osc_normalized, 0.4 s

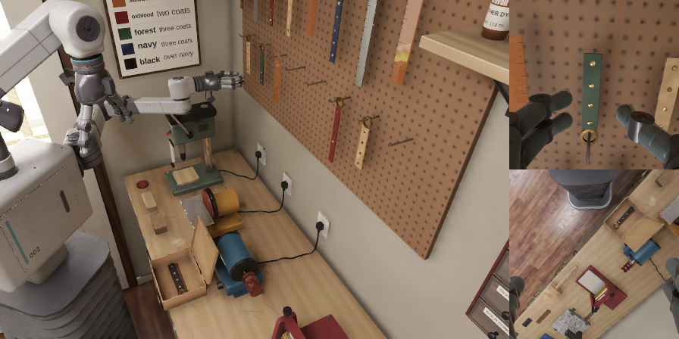R 337 37 776, 0 0 -100, 0 100 0, 126, tips 0 -75 146, 12 74 147, -12 74 147. L 363 775 608, 72 69 0, -69 72 0, 40, tips 0 29 145, 12 -28 147, -12 -28 147. Camera 891 -556 1232, -26 76 -60, 94 33 1

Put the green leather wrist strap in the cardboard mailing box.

[-0.001, 0.003, 0.000, 0.000, 0.000, 0.000, -1.00, 0.000, 0.000, 0.000, 0.000, 0.000, 0.000, 0.000, 0.000, 0.000, 0.251, 0.217, 0.179, 0.000, 0.000, 0.000, 0.40, 0.000, -0.006, 0.000, 0.000, 0.007, 0.000, 0.000, 0.007, 0.000]
